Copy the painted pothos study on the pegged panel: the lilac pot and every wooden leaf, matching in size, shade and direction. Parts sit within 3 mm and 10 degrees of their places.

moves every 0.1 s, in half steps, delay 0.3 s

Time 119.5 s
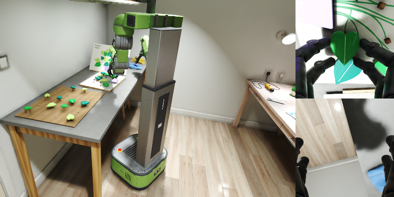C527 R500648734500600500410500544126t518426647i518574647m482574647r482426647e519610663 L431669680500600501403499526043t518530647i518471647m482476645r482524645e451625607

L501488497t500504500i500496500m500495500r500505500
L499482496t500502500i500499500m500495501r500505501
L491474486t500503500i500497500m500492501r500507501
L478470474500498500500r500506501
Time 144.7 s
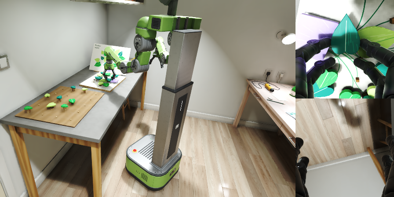C527 R536648735500600500410500544126t518426647i518574647m482574647r482426647e555610664 L423668660500600500401500483042t518530646i518472647m482476646r482524645e470618600

hold
L501502496t500497500i500504499
L501500496t500499500i500502500
Lt500501500i500499500m500499500r500501500
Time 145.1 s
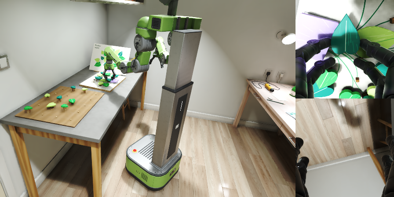C527 R536648735500600500410500544126t518426647i518574647m482574647r482426647e555610664 L423668660500600500401500483042t518530646i518472647m482476646r482524645e470618600

L501500497i500499500
Lt500502500i500498500m500497500r500503500
L499498498t500503500i500497500m500497500r500503500
L499490498t500504500i500496500m500496500r500504500
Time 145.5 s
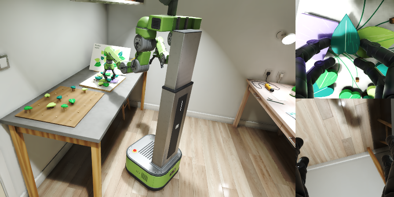C527 R536648735500600500410500544126t518426647i518574647m482574647r482426647e555610664 L423668660500600500401500483044t518531646i518471647m482476646r482524645e470618599

L498482494i500497500m500498500r500502500
L494476483t500502500i500496500m500493500r500506500
L487478467500498500500m500493501r500506501
L473484439500494500500i500498500r500506501
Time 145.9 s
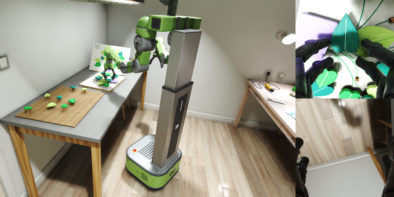C527 R536648735500600500410500544126t518426647i518574647m482574647r482426647e555610664 L423667660500600500401500483051t518534646i518467647m482472646r482528645e470617599

L462492414500492500500
L456496403499494498500
L453498400499494498500m500499500
L453498400498492501500
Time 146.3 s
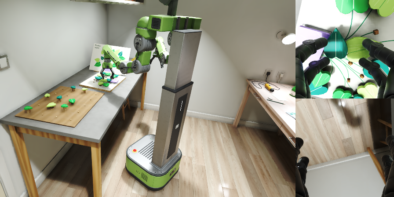C527 R536648735500600500410500544126t518426647i518574647m482574647r482426647e555610664 L418663648499600500402500480054t518535646i518465647m482466647r482534646e470617593

L454500402498492501500
L456500403498492501500
L456500401498492501500
L454498402498492501500
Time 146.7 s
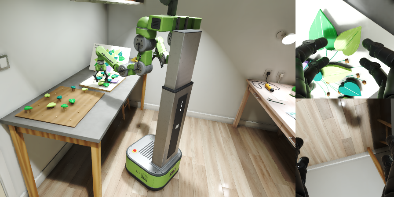C527 R536648735500600500410500544126t518426647i518574647m482574647r482426647e555610664 L408663628500600501403500475054t518535646i518465647m482465647r482535646e469619583

L454500402500494500500
L454500402500494500500
L456498401498492501500
L456498403498492501500
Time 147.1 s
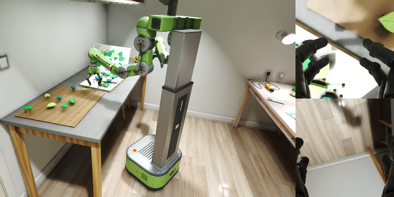C527 R536648735500600500410500544126t518426647i518574647m482574647r482426647e555610664 L398663607500600501405500470054t518535646i518465647m482465647r482535646e467618576

L456500403498492501500
L456498401498492501500
L456498401498492501500
L454498404499492503500
